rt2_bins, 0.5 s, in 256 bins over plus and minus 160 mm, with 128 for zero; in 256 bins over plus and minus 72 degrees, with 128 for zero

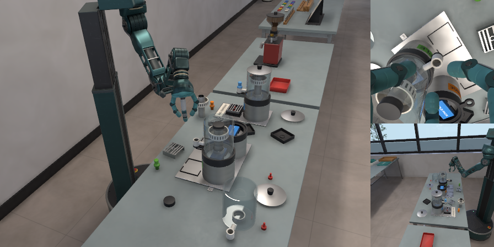R 277 -473 318, 5 -10 -99, 9 99 -9, 43, tips 0 -31 152, 26 15 152, -26 15 152. Base. Camera 214 -1625 1008, 4 84 -54, 100 -8 -5

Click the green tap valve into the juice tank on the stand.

0 68 148 55 120 125 121 173 128 128 128 128 128 128 128 128 128 128 128 128
